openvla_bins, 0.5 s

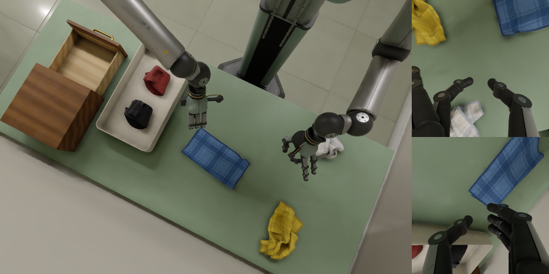R -43 -68 902, -9 54 84, 22 83 -51, 27, tips 0 -24 145, 23 21 147, 0 21 146, -23 21 147. L 323 67 878, -16 44 89, -57 -77 28, 26, tips 0 23 145, 23 -103 129, 0 -21 147, -23 -102 129. Base. Camera 1783, 0 -14 -99

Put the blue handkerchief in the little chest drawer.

128 128 127 129 126 125 54 128 128 128 128 128 128 128 128 128 128 128 128 131 128 127 127 129 130 53 128 128 128 128 128 128 128 128 128 128 128 128 128 128 128
